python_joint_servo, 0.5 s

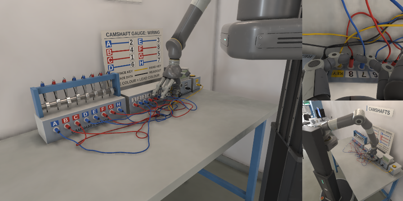R joints 80 66 29 96 -57 34 -92, 375 -452 902, 7 3 -100, 51 86 7, 14, tips 0 -20 157, 30 124 157, 0 17 160, -30 125 157. Torso joints 986. Base. Camera 226 648 1255, 23 -92 -33, -97 -23 -4
arm.servo_j([1.394, 1.158, 0.502, 1.674, -0.990, 0.597, -1.599])
arm.gripper.move(0.014)
arm.move_thumb(0.000, -0.020, 0.157)
arm.move_index(0.030, 0.124, 0.157)
arm.move_middle(0.000, 0.017, 0.160)
arm.move_ring(-0.030, 0.125, 0.157)
torso.move(0.986)
base.move(0.000, 0.000, 0.000)

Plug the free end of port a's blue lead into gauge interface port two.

arm.servo_j([1.395, 1.163, 0.505, 1.669, -0.988, 0.601, -1.608])
arm.gripper.move(0.000)
arm.move_thumb(0.000, -0.013, 0.158)
arm.move_middle(0.000, 0.007, 0.160)
